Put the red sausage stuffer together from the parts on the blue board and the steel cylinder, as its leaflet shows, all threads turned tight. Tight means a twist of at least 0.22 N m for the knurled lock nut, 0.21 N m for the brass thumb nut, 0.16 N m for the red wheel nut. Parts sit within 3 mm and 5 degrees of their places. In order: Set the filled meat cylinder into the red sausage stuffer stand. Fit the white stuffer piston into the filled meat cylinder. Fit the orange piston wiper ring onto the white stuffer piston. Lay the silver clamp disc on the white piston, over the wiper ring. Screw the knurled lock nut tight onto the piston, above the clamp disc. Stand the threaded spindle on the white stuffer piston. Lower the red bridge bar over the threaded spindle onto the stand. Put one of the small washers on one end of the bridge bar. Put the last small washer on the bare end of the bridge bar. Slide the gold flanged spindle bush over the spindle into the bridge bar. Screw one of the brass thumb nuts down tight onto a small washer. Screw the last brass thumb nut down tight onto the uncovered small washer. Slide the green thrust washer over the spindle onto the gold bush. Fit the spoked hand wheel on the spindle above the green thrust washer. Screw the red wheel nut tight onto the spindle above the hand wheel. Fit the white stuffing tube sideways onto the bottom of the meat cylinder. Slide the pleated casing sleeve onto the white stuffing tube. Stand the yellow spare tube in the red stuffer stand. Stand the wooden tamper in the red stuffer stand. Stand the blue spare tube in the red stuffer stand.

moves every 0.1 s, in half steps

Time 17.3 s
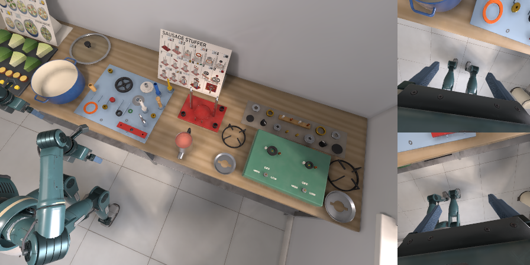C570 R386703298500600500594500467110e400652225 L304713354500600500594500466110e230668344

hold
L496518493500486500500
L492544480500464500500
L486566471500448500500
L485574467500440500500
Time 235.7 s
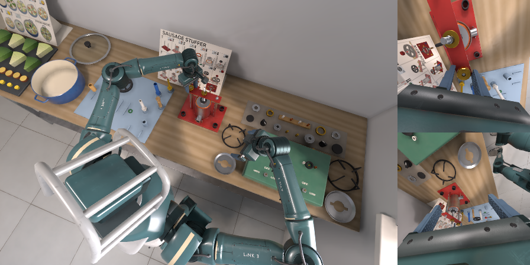C570 R546692309473591533438510422110e569648217 L493715391501600499428500430039e422659368

L500500500499378501500
L500500500500386503461e504486496
L500500500499428501500
hold
L500500500500496500500
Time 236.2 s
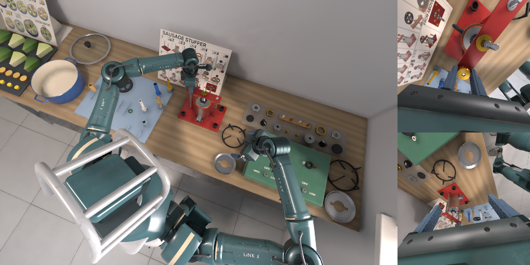C570 R546692309473591533438510422110e569648217 L493715391501600499497499400029e422657367

hold
hold
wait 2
L499502499500550500500
L499502499501598499500
L499502499501620499500
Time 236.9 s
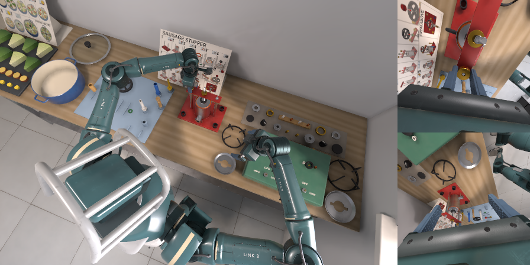C570 R546692309473591533438510422110e569648217 L493715391501600499463500407028e422658368

L500502500501620499500
L500502500500622500500
L500502500501620499500
L500502500500620497500
L501502501500622497500
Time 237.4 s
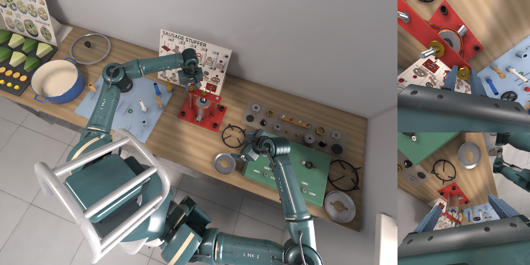C570 R546692309473591533438510422110e569648217 L493715391500600499402500481028e422661368

L501502501500620497500e501504501
L501502501500620497500
L503502500500620497500
L503502500500620497500
L503502500499622496500
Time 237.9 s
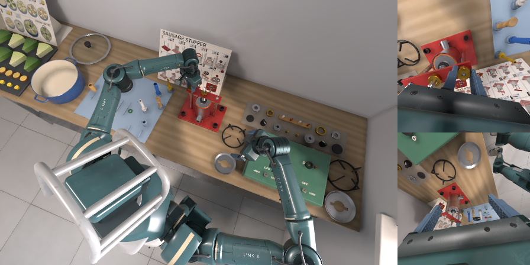C570 R546692309473591533438510422110e569648217 L493715391499600499447500585028e422662368

L503502500499622496500
L503502500499622496500
L504502499500622497500
L504502499499620499500e499500499
L504502499499620499500
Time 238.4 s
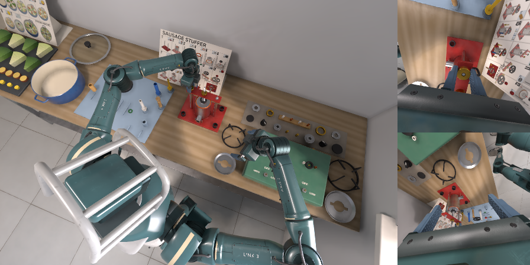C570 R546692309473591533438510422110e569648217 L493715391500600500553500585028e422663369

L503502497499622499500
L503502497499622499500
L503502497499622499500
L503502497499620499500
L503502497500622497500
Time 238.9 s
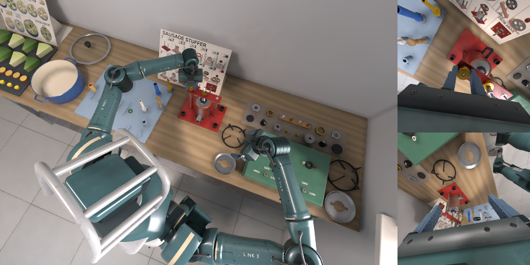C570 R546692309473591533438510422110e569648217 L493715391500600500600500502028e422665369

L501502496500622497500
L501502496499622499500
L500500497499614499511
L500500497499572499500
L500500497499526499500
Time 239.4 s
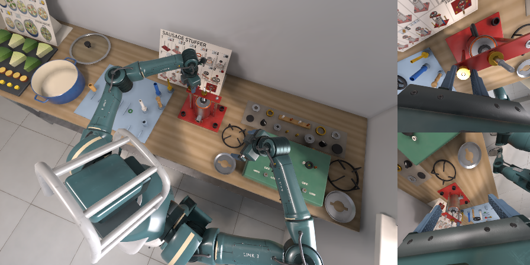C570 R546692309473591533438510422110e569648217 L493715391500600500549500413039e422666369

hold
L500500500500492500500
L500500500500454500500e503492500
L500500500499412501500
L500500500499390501500
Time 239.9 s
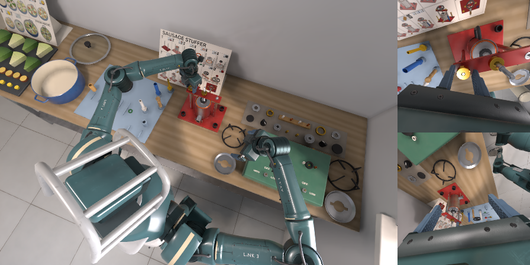C570 R546692309473591533438510422110e569648217 L493715391501600499573499432039e422665369

L500500500499386501500
L500500500500386500500
L500500500500386500500
L500500500499384501500
L500500500499384501500e501490499
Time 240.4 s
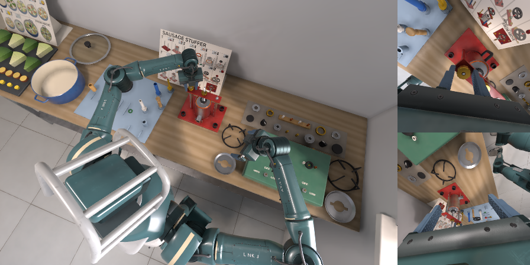C570 R546692309473591533438510422110e569648217 L493715391501600499596500529039e422665369

L500500500499386501500
L500500500499388501500
L500500500501386501500
L500500500501386501500
L500500500499386501500
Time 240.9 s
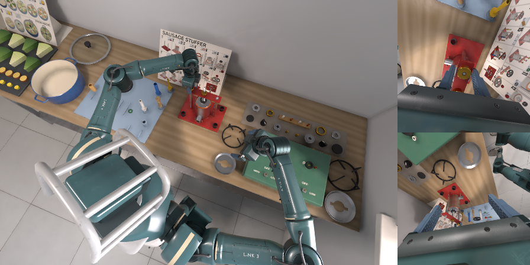C570 R546692309473591533438510422110e569648217 L493715391500600500523500597039e422663369

L500500500499386501500
L500500500499386501500
L500500500500386500500
L500500500500386500500e500490500
L500500500499386501500
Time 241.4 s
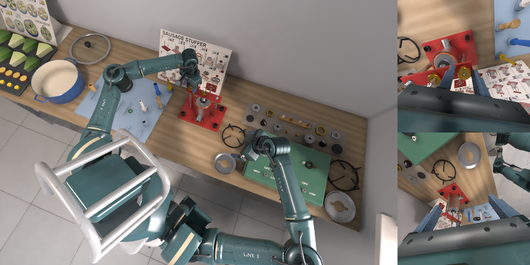C570 R546692309473591533438510422110e569648217 L493716391501600499427501569039e422662369

L500500500500384503500
L500500500500392503461
L500500500500432500500
L500500500500474500500
hold
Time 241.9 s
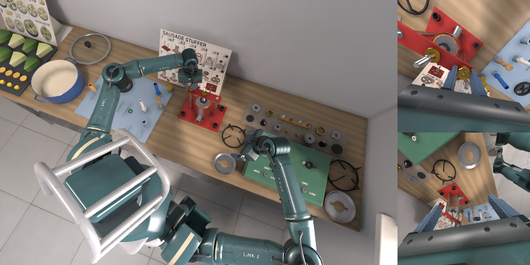C570 R546692309473591533438510422110e569648217 L493716391501600499400501503029e422661368

hold
hold
L501500499500548500500
L501502499501594499500
L501502499500614497500
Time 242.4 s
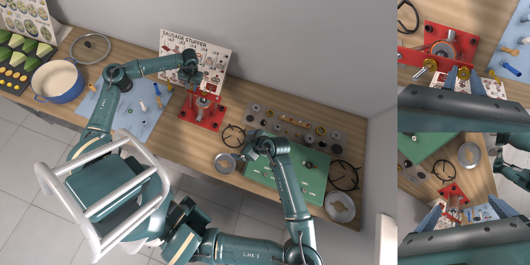C570 R546692309473591533438510422110e569648217 L493716391500600499410501544029e422661368

L501502499500616497500
L503502500499616499500
L503502500499614499500e499502499
L503502500500614497500
L501502499500614497500
